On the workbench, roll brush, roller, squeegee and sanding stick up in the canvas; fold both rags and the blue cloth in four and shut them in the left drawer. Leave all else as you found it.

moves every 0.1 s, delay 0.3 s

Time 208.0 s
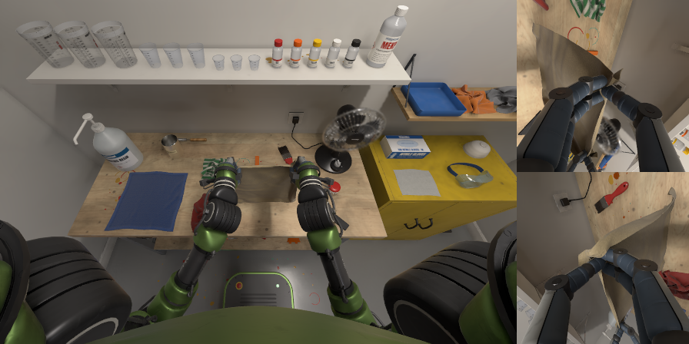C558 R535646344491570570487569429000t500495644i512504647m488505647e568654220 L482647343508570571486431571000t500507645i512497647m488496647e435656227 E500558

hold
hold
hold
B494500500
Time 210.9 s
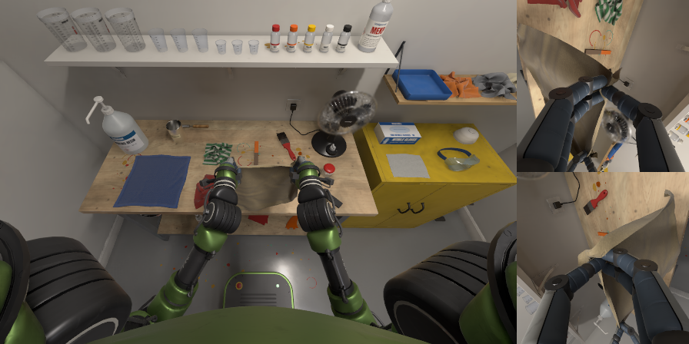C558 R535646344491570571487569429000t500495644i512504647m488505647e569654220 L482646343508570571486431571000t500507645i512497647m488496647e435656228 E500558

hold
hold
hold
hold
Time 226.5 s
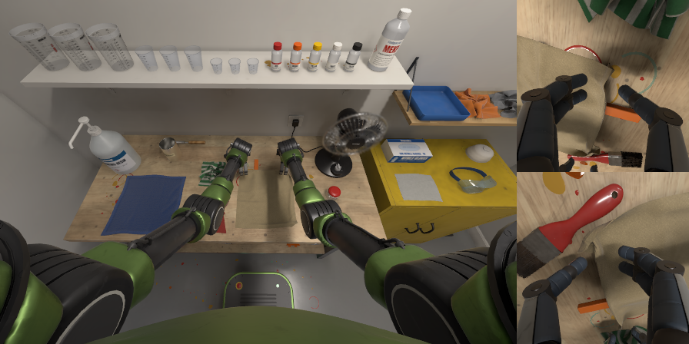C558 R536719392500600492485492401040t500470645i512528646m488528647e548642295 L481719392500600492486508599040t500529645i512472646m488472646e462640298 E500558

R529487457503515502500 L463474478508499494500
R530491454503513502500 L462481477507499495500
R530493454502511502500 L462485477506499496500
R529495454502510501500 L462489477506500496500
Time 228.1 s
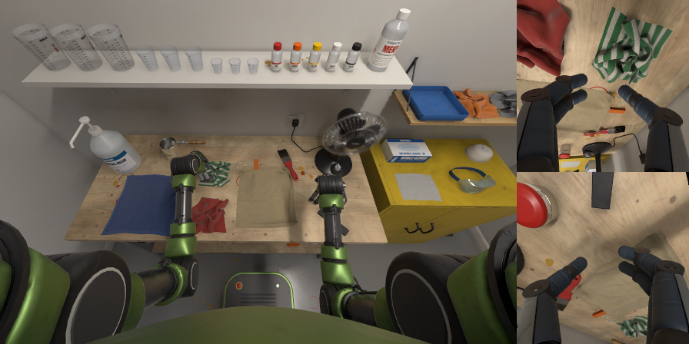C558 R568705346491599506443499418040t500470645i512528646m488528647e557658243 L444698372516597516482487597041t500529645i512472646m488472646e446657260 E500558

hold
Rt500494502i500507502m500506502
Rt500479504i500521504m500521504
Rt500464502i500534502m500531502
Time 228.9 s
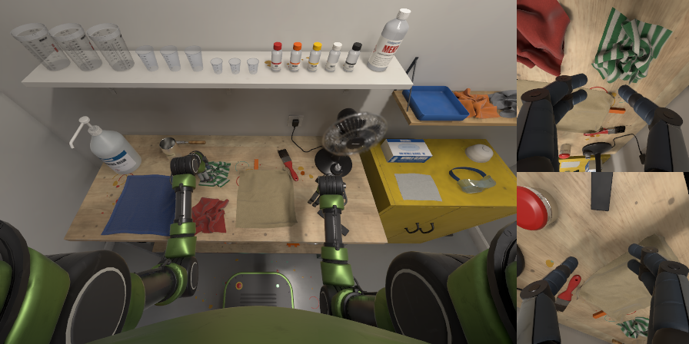C558 R568705346491599505443499418079t500450649i512548650m488547650e557658242 L443698371516597516482487597041t500529645i512472646m488472646e446657260 E500558

hold
Rt500504500i500496500m500497500
R503500496t500512500i500488500m500489500 L500499499500499500500
R507501493500501499500t500512500i500488500m500489500 L499499499501498500500
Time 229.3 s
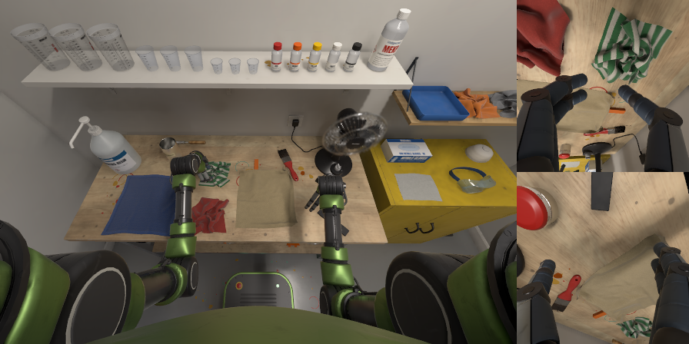C558 R568705346491599505443499418126t500426646i512573647m488573647e557658242 L443698371516597516482487597041t500529645i512472646m488472646e446657260 E500558

R511502489499502499500t500511499i500489499m500490499 L497499500501497501500
R514502487499503499500t500511499i500489499m500490499 L496499500502497501500
R515503486499503499500t500512500i500489500m500489500 L495498500502496501500
R515504486499503499500t500513500i500488500m500488500 L495498500502496501500
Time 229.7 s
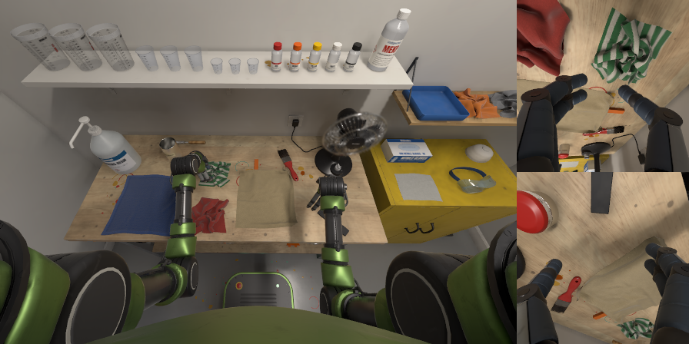C558 R570706344492600505443499418107t500437646i512561647m488562647e557658241 L443698371516597517481486597041t500529645i512472646m488472646e446657259 E500558

R516506485499503498500t500513495i500487495m500488498 L495498500502496501500
R515507485499503498500t500512491i500488491m500488494 L495498500502496501500
R515508485499503498500t500513485i500487485m500487487 L495498500502495501500
R515508486499503498500t500507495i500497499m500494496 L495498500502495501500
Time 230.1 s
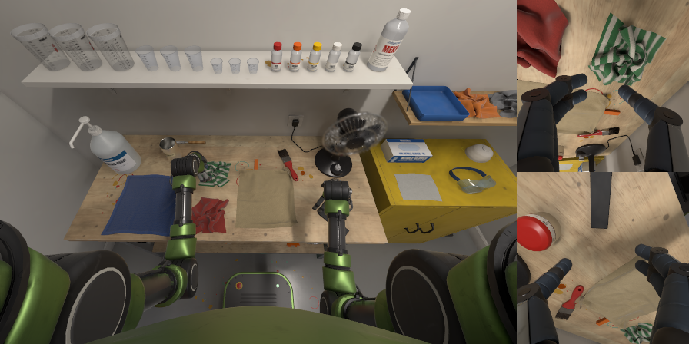C558 R574707340493600504440499420083t500450645i512549647m488551647e557658238 L442698372514597519477484596041t500529645i512472646m488472646e446657259 E500558

R515509486499503498500t500511497i500493498m500491497 L495498500502495501500
R514510487499504498500t500502496i500498495m500497493 L494498500502495501500
R513512487499504498500i500498493m500498493 L494499501502495501500
R512513487499504498500i500501496m500500495 L494499501502495501500
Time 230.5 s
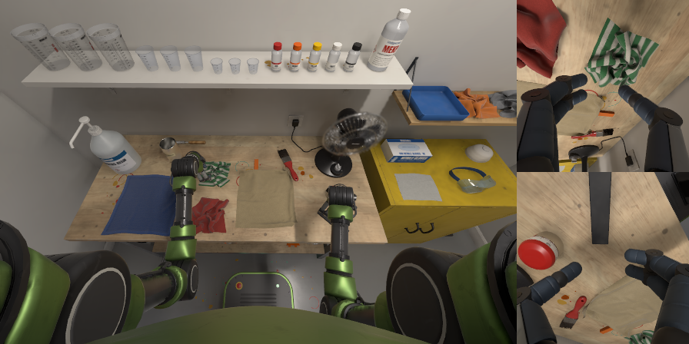C558 R580710335495600503437499423052t500466634i512535637m488536638e556658235 L440697373512597523471482594041t500529645i512472646m488472646e446657258 E500558

R512513488499504498500t500508496i500494497m500495497 L494499500502495501500
R512514488499504498500t500499500i500500499m500500499 L494498500502495501500
R511515489499504498500i500501500 L494498500503495501500
R510516490499504498500 L494498501503494501500
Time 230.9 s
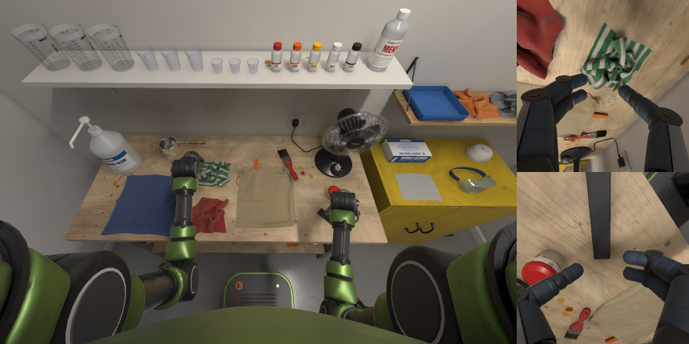C558 R585714331498600502433500426046t500468629i512531631m488531631e555657233 L438697373509596525466479592041t500529645i512472646m488472646e446657257 E500558

R509517490 L493498500503494501500
R508518491 L493498500502494501500
R506519492 L494498500502495501500
R505519494 L495498501502495501500
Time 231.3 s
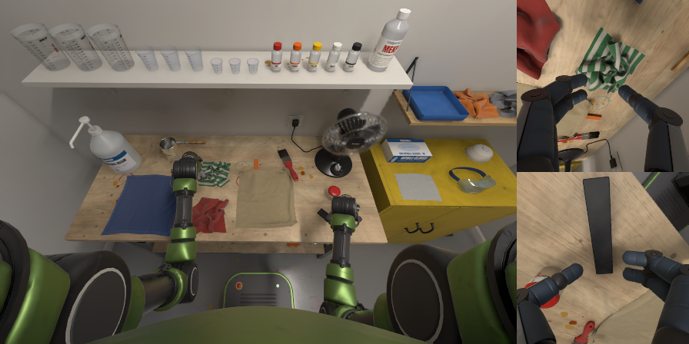C558 R589720327500600500430500429046t500468630i512531630m488531631e554657231 L435696374506595529460476588041t500529645i512472646m488472646e446657257 E500558

R504520495500500500500 L495498501502495501500
R503520496 L495498501502495501500
R501519498 L495498500502496501500
R500516499 L496499500502497501500
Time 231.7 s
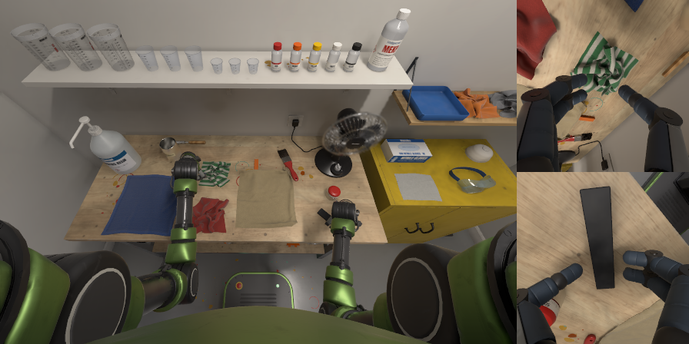C558 R591727325500600500429500429046t500467630i512531631m488531631e553657231 L433696374504595532455473585041t500529645i512472646m488472646e446658256 E500558

R500513499 L497499500501497501500
R500509499 L497499499
R500505499
L499499499
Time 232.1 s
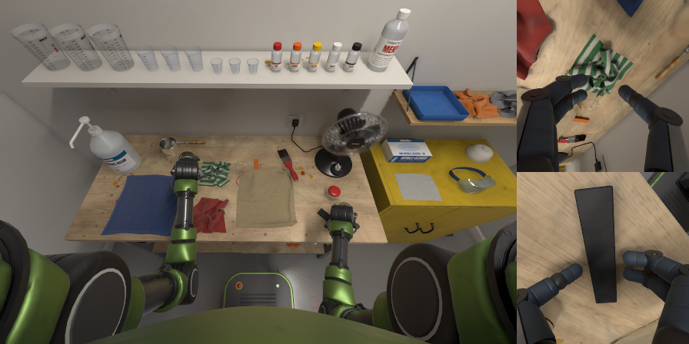C558 R592733324500600500429500429046t500467630i512531631m488531631e553657232 L431695375501594534451471582041t500529645i512472646m488472646e446658256 E500558

R500500499
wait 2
R500501499
R500502499
R500502499
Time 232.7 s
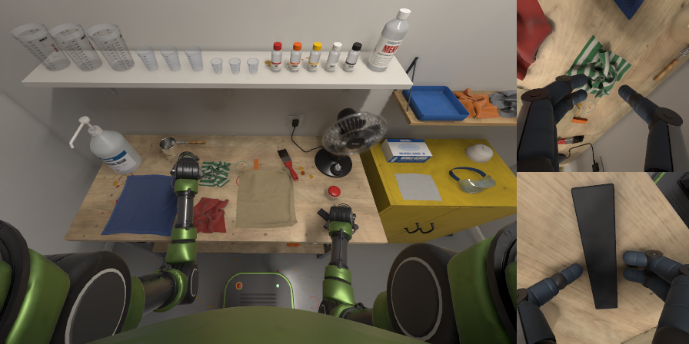C558 R592735324500600500429500429046t500467630i512531631m488531631e553657232 L431695375500594534450471581041t500529645i512472646m488472646e446658256 E500558

R500503499
hold
hold
hold
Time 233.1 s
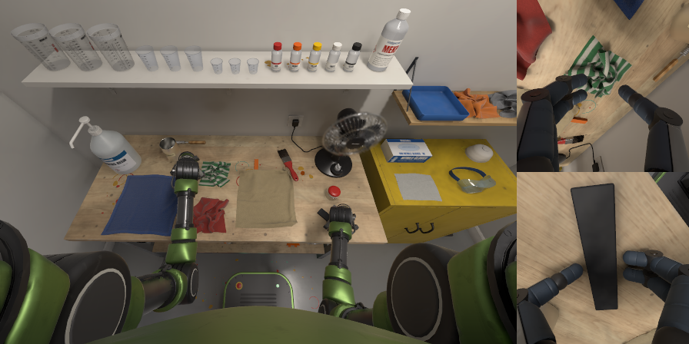C558 R592736324500600500429500429046t500468629i512531631m488531631e553657232 L431695375500594534450471581041t500529645i512472646m488472646e446658256 E500558

Rt500504500i500495500m500495500
hold
Rt500504500i500495500m500495500
Rt500504501i500495500m500495500
Rt500504501i500495500m500495500
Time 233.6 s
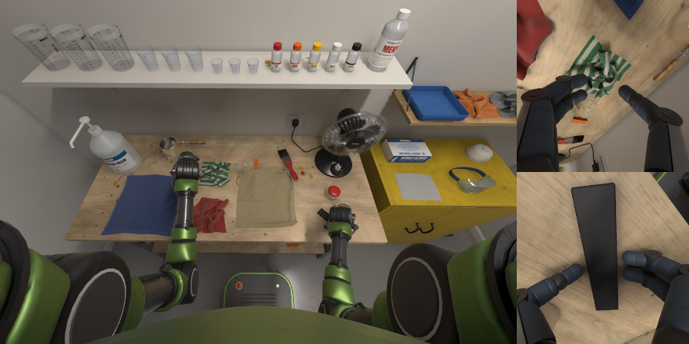C558 R592736325501600501429501429042t500469629i512529631m488529631e553657233 L431695375500594534450471581041t500529645i512472646m488472646e446658256 E500558

Rt500504501i500495500m500495500
Rt500500501i500498500m500495500
Rt500502499m500499499
Rt500504499i500498499m500499499
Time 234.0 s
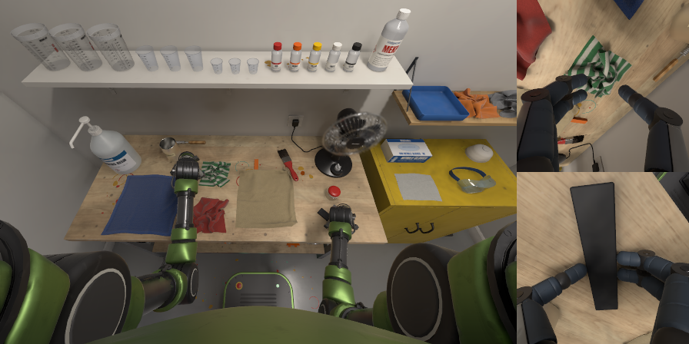C558 R592736325501600501429501429033t500473629i512523631m488524631e553657233 L431695375500594534450471581041t500529645i512472646m488472646e446658256 E500558

hold
Rt500504499m500498499
hold
hold
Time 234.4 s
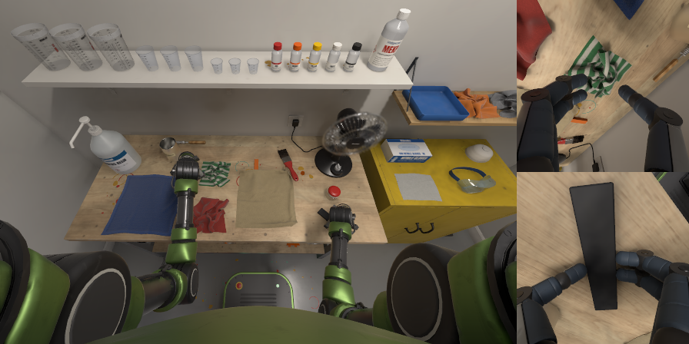C558 R592736325501600501429501429033t500473629i512523631m488523631e554657233 L431695375500594534450471581041t500529645i512472646m488472646e446658256 E500558

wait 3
R499497498
R498492499499499500500
R491489504500497500500
R484489509500495500500
R478492511500493501500
R476495512500492501500
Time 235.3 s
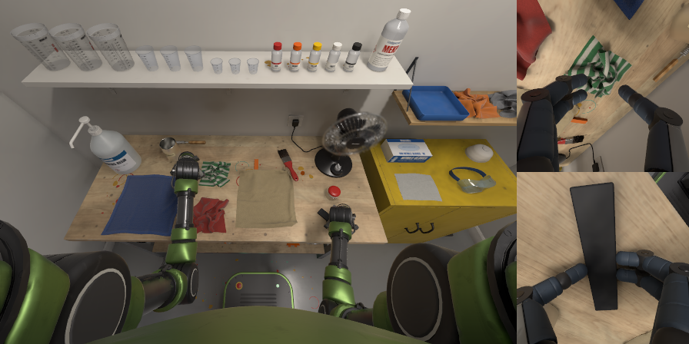C558 R592735324500600500429500429032t500473629i512523631m488523630e553657232 L431695375500594534450471581041t500529645i512472646m488472646e446658256 E500558

R475497513500492500500
R475499513500493500500
R475499512500494500500
R475499511500494501500
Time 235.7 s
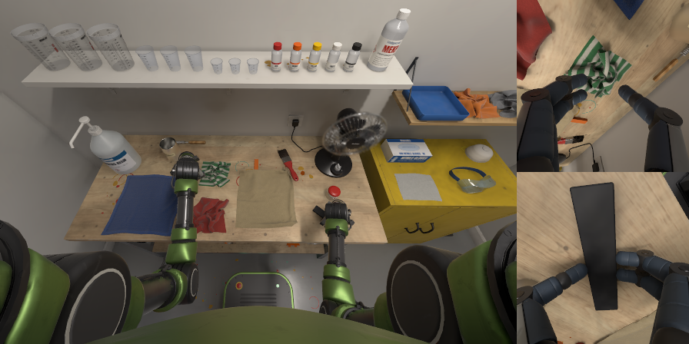C558 R585732328500600500435500424032t500473629i512523631m488523630e555657233 L431695375500594534450471581041t500529645i512472646m488472646e446658256 E500558

R474499511500494501500
R474499512500494500500
R474499512500494500500
R475499512501494500500
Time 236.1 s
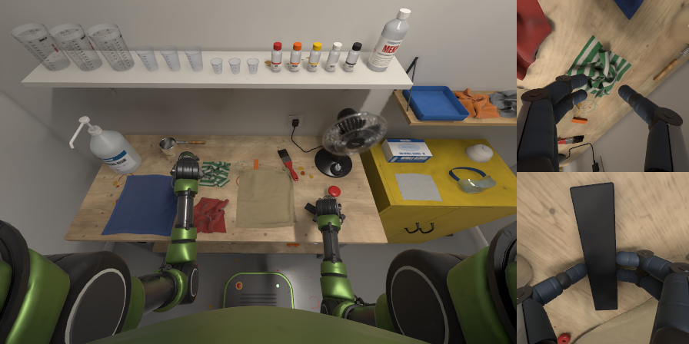C558 R576732333500600500441500419032t500473629i512523631m488523630e556658235 L431695375500594534450471581041t500529645i512472646m488472646e446658256 E500558

R475499511500494501500
R475499511500494501500
R474499512500494500500
R474499512500494500500
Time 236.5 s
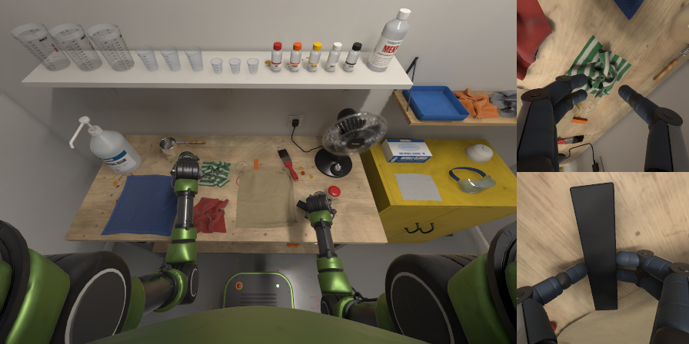C558 R567732337500600500447500415032t500473629i512523631m488523630e558658238 L431695375500594534450471581041t500529645i512472646m488472646e446658256 E500558

R475499512501494500500
R475499513501494501500
R475499513500493501500
R475499514500493500500
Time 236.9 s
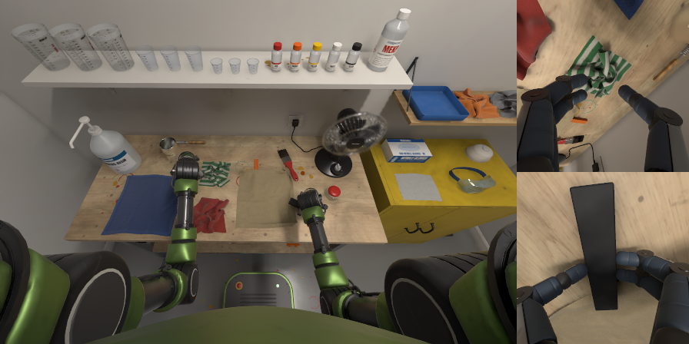C558 R558732342500600500454500411032t500473629i512523631m488523630e558658242 L431695375500594534450471581041t500529645i512472646m488472646e446658256 E500558

R476498514500492500500
R477499514500493500500
R476498514500493501500
R476499514500493501500
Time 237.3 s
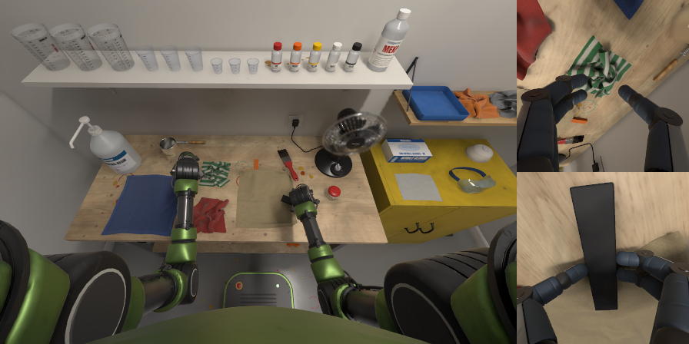C558 R549732347500600500461500408032t500473629i512523631m488523630e557658247 L431695375500594534450471581041t500529645i512472646m488472646e446658256 E500558

R477499515500492500500
R477499515500492500500i500497498
R477498515500493500500
R477498515501493501500
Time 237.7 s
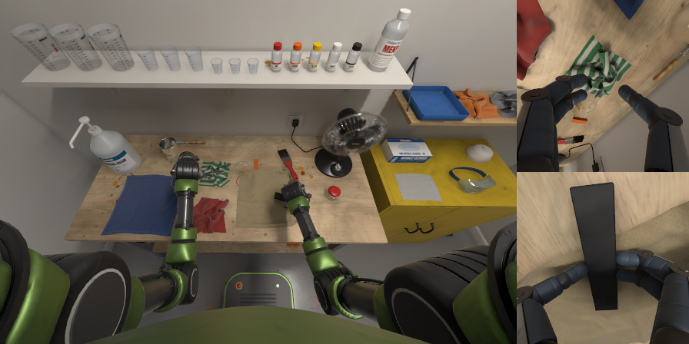C558 R542732351500600500468500405032t500473629i512523631m488523630e556658253 L431695375500594534450471581041t500529645i512472646m488472646e446658256 E500558

R476499515501492500500
R476499515501492500500
R476498514500492500500
R476498513500492501500
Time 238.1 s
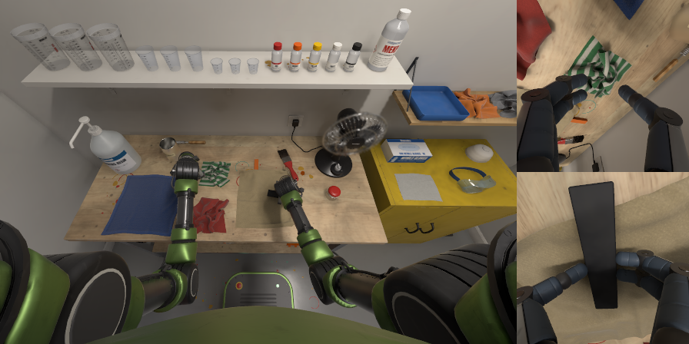C558 R533731357500600500478500402032t500473629i512522630m488523630e553657259 L431695375500594534450471581041t500529645i512472646m488472646e446658256 E500558

R476498513500492501500
R476499512500492500500
R478499510500493500500
R480499509500494500500
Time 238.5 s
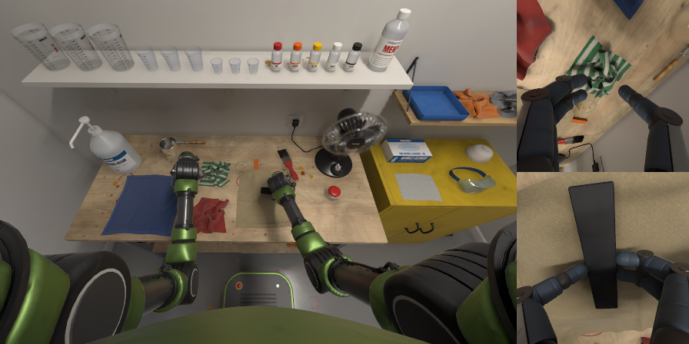C558 R524731363500600500488500401032t500473629i512522630m488523630e550655266 L431695375500594534450471581041t500529645i512472646m488472646e446658256 E500558

R484499506500495501500
R488499504
R494499501501498500500
hold
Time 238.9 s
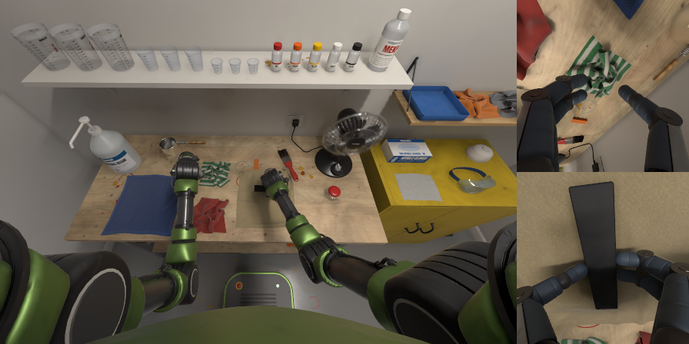C558 R516731367500600500497500400032t500473629i512522630m488523630e547654271 L431695375500594534450471581041t500529645i512472646m488472646e447658255 E500558

hold
hold
R501502499500500502500
R501504499500500504500
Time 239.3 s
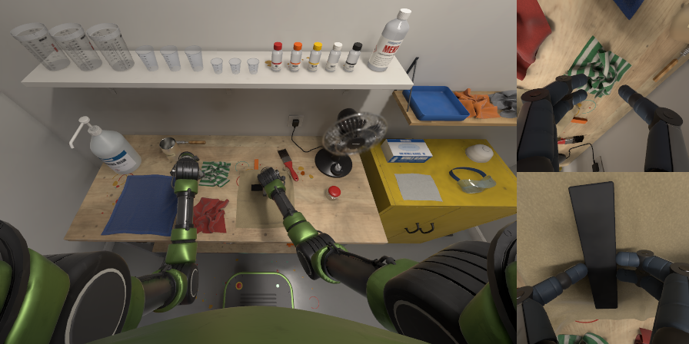C558 R513731368500600500500500400032t500473629i512522630m488523630e546653273 L431695375500594534450471581041t500529645i512472646m488472646e447658255 E500558

R501505499500500506500
R501505499500500506500
hold
hold
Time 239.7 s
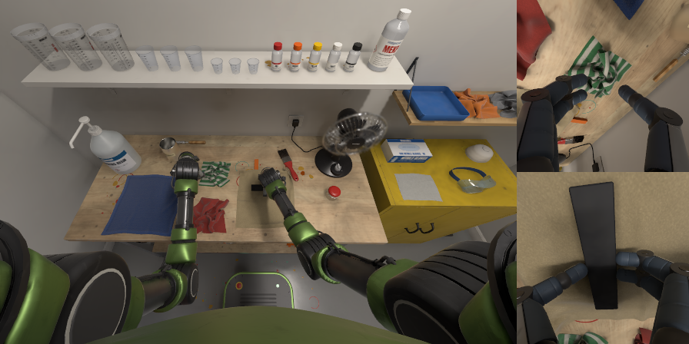C558 R513732368498600500500500400032t500473629i512522630m488523630e546653273 L431695375500594534450471581041t500529645i512472646m488472646e447658255 E500558

R501500499
hold
hold
hold
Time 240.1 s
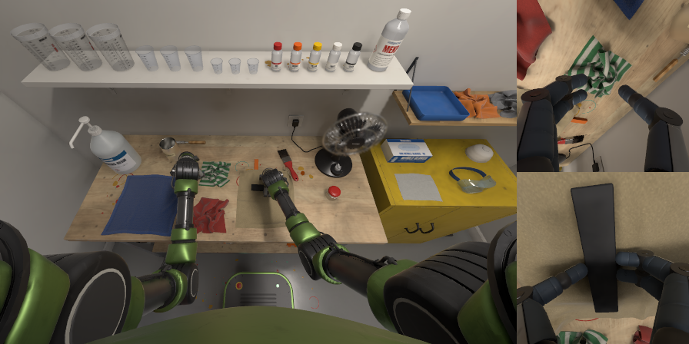C558 R513733368493600500500500400032t500473629i512522630m488523630e547653273 L431695375500594534450471581041t500529645i512472646m488472646e446658256 E500558

hold
Ri500498500
R501500499
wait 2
Rt500502500i500499500m500499500
Rt500499500i500499500m500499500
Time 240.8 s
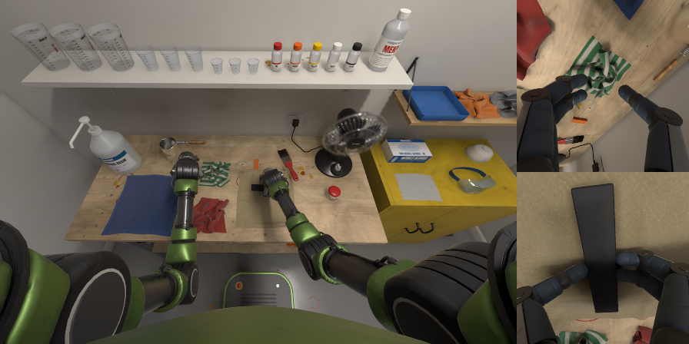C558 R513733368493600500500500400032t500473629i512523631m488523630e547653273 L431695375500594534450471581041t500529645i512472646m488472646e446658256 E500558

Rt500498500i500501500m500501500
Rt500497500i500503500m500503500
Rt500496500i500505500m500505500
Rt500495502i500507500m500507500
R500499499t500498500
Rt500499500m500504500
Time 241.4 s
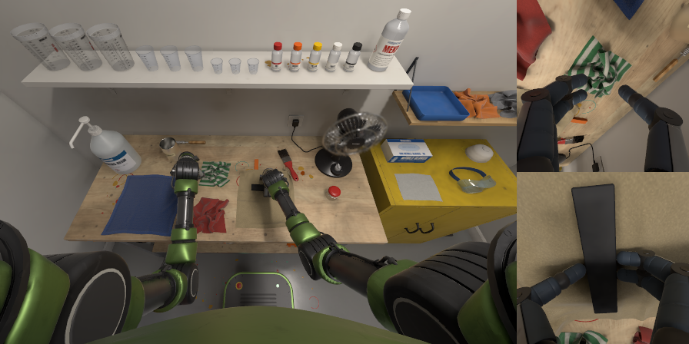C558 R513734368493600500500500400037t500471629i512525631m488525630e547653273 L431695375500594534450471581041t500529645i512472646m488472646e446658256 E500558

hold
hold
hold
hold
hold
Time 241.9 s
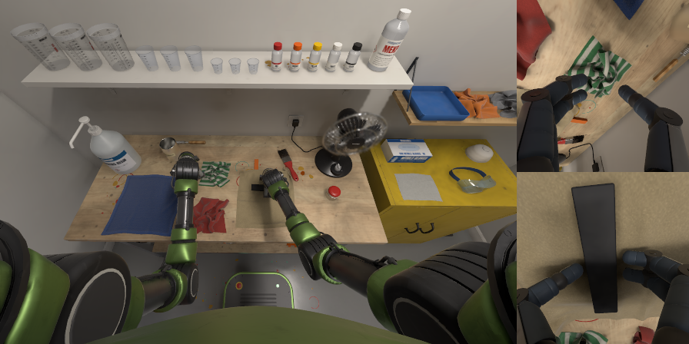C558 R513734368493600500500500400046t500468630i512531631m488531630e547653273 L431695375500594534450471581041t500529645i512472646m488472646e446658255 E500558

hold
R501489499500501499500
R501479499500503498500
R502470499500508497500
R504467499500512497500
R506469500501517498500
R508472502502520499500
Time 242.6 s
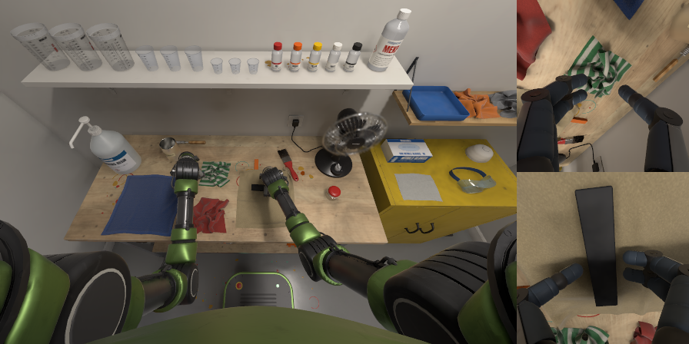C558 R513729368495600500498500400046t500468630i512531631m488531630e547653272 L431695375500594534450471581041t500529645i512472646m488472646e446658255 E500558

R509476503502521500500
R510479505502521500500
R511482506502521500500
R513484508502521500500
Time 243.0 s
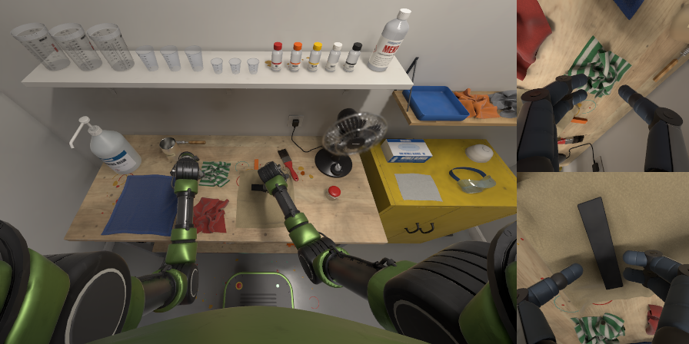C558 R515720369497600502481502402046t500468630i512531631m488531630e547654271 L431695375500594534450471581041t500529645i512472646m488472646e447658256 E500558

R514487508502522500500
R515490509502521500500
R515493509502519499500
R514495509501517499500
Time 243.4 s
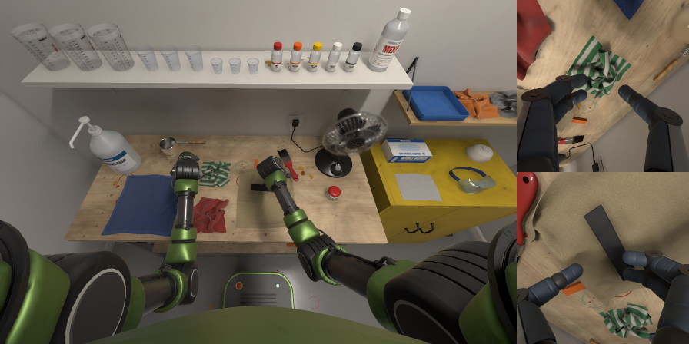C558 R519713371498600506453504412046t500468630i512531631m488531630e546653272 L431695375500594534450471581041t500529645i512472646m488472646e446658256 E500558

R512497507501513500500
R509498506501510500500
hold
hold
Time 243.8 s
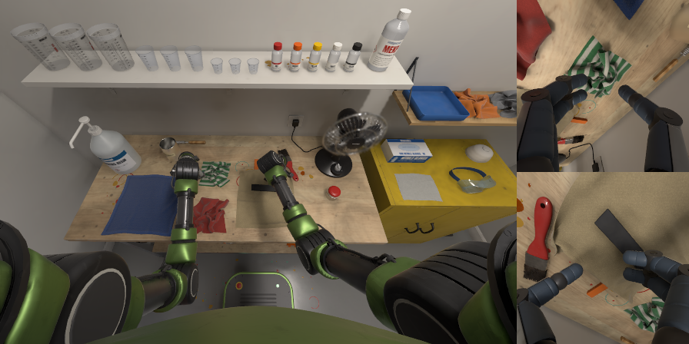C558 R524711375499600508434506425046t500468630i512531631m488531630e545652276 L431695375500594534450471581041t500529645i512472646m488472646e446658255 E500558

hold
hold
B502503500
B508512500
B513520500
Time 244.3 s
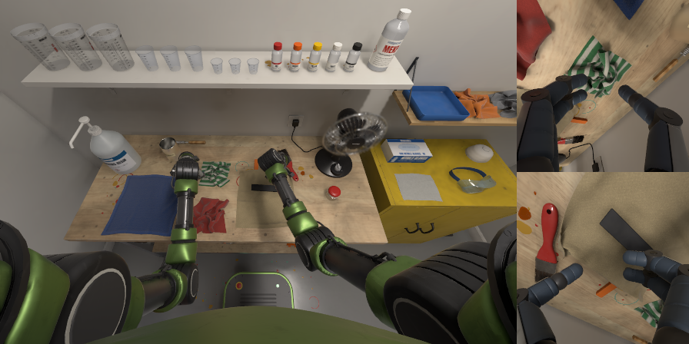C558 R526710376500600509430506429046t500468630i512531631m488531630e545651278 L431695375500594534450471581041t500529645i512472646m488472646e446658255 E500558

B512519500
R495500502 B506510500
B502503500
L506495494501500501500
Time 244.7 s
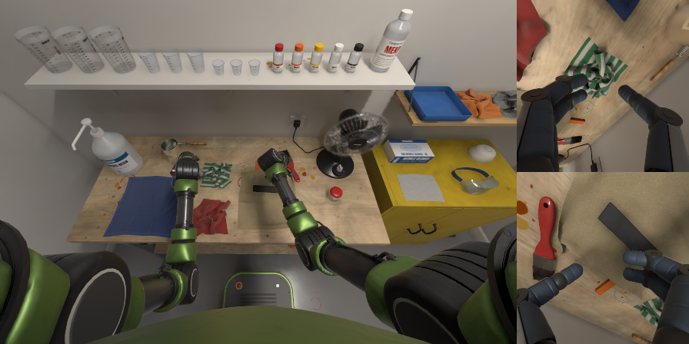C558 R525710377500600509430506429046t500468630i512531631m488531630e542651280 L430695376499594534450470581041t500529645i512472646m488472646e444658257 E500558

B500501500
B501502500
B502503500
L495503503 B503504500
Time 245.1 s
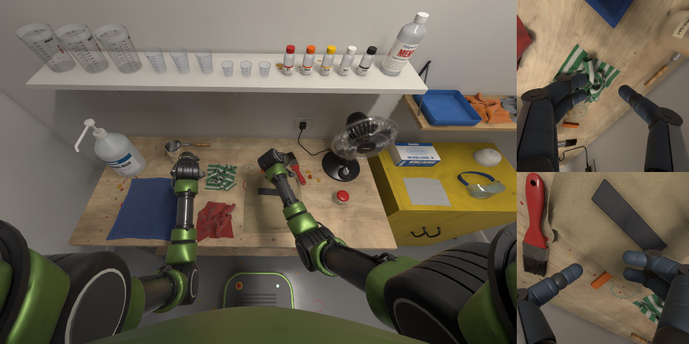C559 R528710375501600509430507429046t500468630i512531631m488531630e548651275 L433696374501594533450471581041t500529645i512472646m488472646e450657253 E500558

B504506500
B504507500
B504506500
B504506500
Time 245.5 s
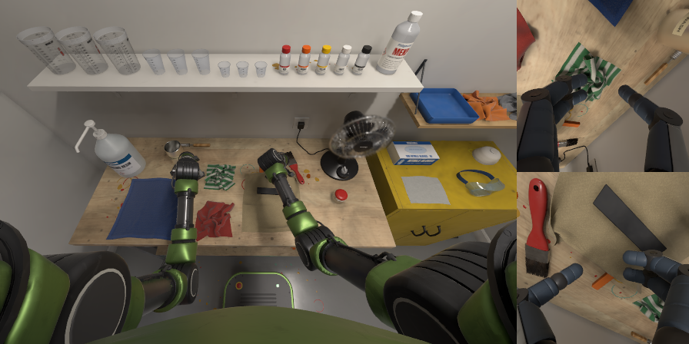C558 R525710377500600509430506429046t500468630i512531631m488531630e544651279 L431695375500594534450470581041t500529645i512472646m488472646e446658256 E500558

B504507500
B505508500
B505508500
B506508500
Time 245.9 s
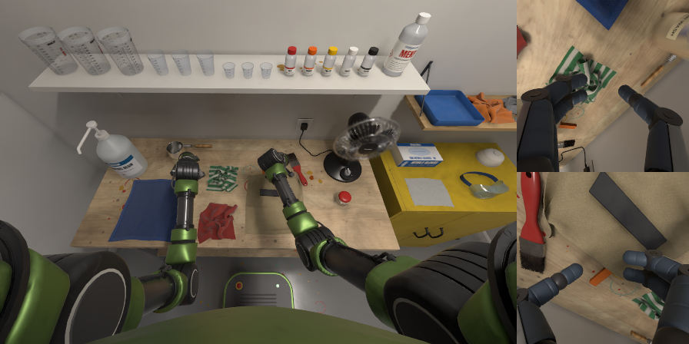C558 R526710376500600509430507429046t500468630i512531631m488531630e545651278 L431695374500594534450470581041t500529645i512472646m488472646e447658255 E500558

B506509500
B506509500
B505509500
R501499498 B505509500
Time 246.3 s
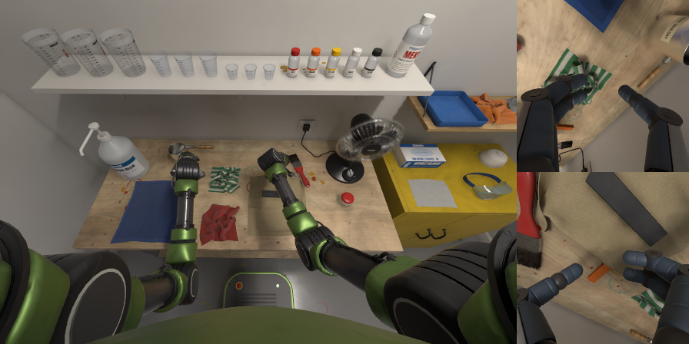C558 R526710376500600509430506429046t500468630i512531631m488531630e544651279 L431695375500594534450470581041t500529645i512472646m488472646e446658256 E500558

B506509500
B506509500
B506509500
B505509500
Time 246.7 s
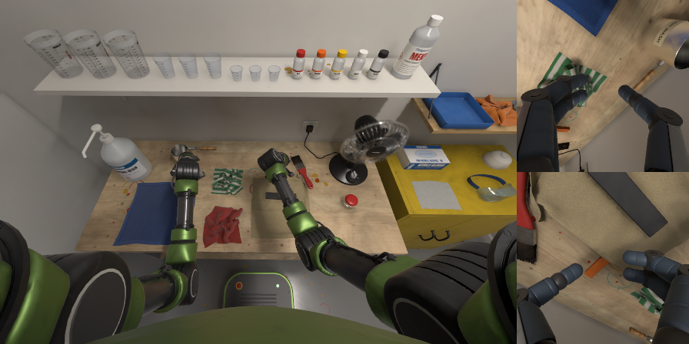C558 R526710376500600509430506429046t500468630i512531631m488531630e545651278 L431695375500594534450470581041t500529645i512472646m488472646e446658255 E500558

B505508500
B505508500
B505507500
B504507500
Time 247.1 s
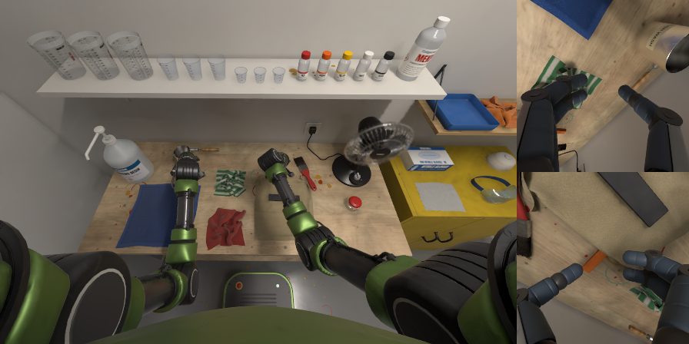C558 R526710376500600509430506429046t500468630i512531631m488531630e545651278 L431695375500594534450470581041t500529645i512472646m488472646e447658255 E500558

B504506500
B504506500
B504506500
B503505500
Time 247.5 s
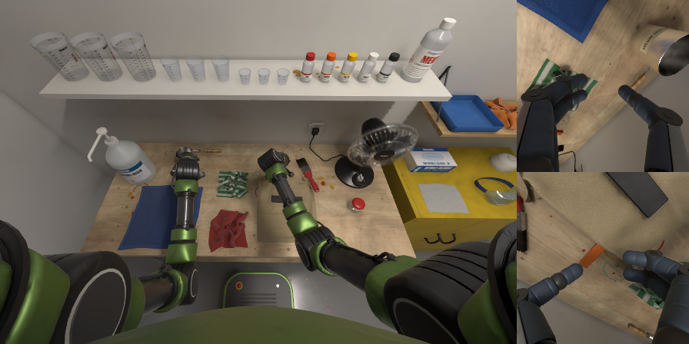C558 R526710376500600509430506429046t500468630i512531631m488531630e545651278 L431695375500594534450470581041t500529645i512472646m488472646e447658255 E500558

B502504500
B502503500
B502502500
B501502500
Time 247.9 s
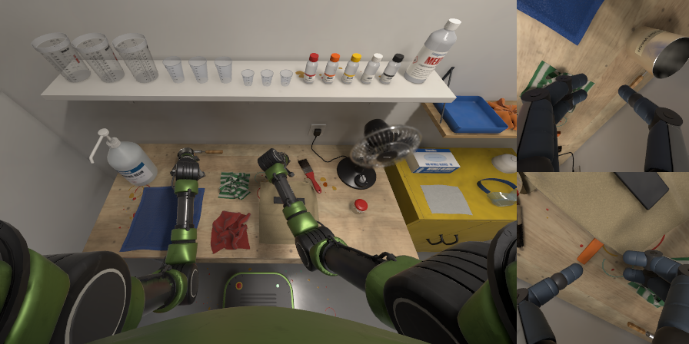C558 R526710376500600509430506429046t500468630i512531631m488531630e545651278 L431695375500594534450470581041t500529645i512472646m488472646e447658255 E500558

hold
hold
hold
hold
